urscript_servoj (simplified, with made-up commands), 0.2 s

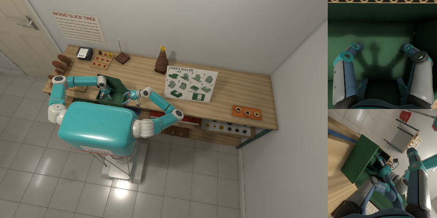R joints 37 44 -44 116 96 -52 -29, 354 -37 934, -9 87 -48, 19 48 85, 0, tips 0 23 84, 73 0 123, 0 12 125, -80 0 121. L joints 64 42 -75 104 71 -81 23, 414 150 814, 1 -1 -100, -64 77 -1, 109, tips 0 61 123, 61 0 123, 0 -61 124, -62 0 123. Torso joints 443. Base. Camera -317 -394 2176, 44 2 -90, 14 -99 5
right: servoj([0.6413, 0.7698, -0.7745, 2.0321, 1.6707, -0.9118, -0.5072])
right: rq_move(255)
right: set_thumb([0.000, 0.023, 0.084])
right: set_index([0.073, 0.000, 0.123])
right: set_middle([0.000, 0.012, 0.125])
right: set_ring([-0.080, 0.000, 0.121])
left: servoj([1.1110, 0.7361, -1.3005, 1.8068, 1.2386, -1.4191, 0.4085])
left: rq_move(35)
left: set_thumb([0.000, 0.061, 0.123])
left: set_index([0.061, 0.000, 0.123])
left: set_middle([0.000, -0.061, 0.124])
left: set_ring([-0.062, 0.000, 0.123])
set_torso([0.443])
set_base([0.000, 0.000, 0.0000])

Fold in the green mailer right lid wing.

right: servoj([0.6626, 0.7295, -0.8141, 2.0555, 1.5849, -0.8832, -0.4158])
right: set_thumb([0.000, 0.023, 0.085])
right: set_index([0.073, 0.000, 0.124])
right: set_middle([0.000, 0.007, 0.124])
right: set_ring([-0.073, 0.000, 0.125])
left: servoj([1.0824, 0.7339, -1.3184, 1.7905, 1.2133, -1.3892, 0.4005])
left: rq_move(30)
left: set_thumb([0.000, 0.061, 0.124])
left: set_index([0.056, 0.000, 0.125])
left: set_middle([0.000, -0.064, 0.123])
left: set_ring([-0.054, 0.000, 0.125])
set_torso([0.442])
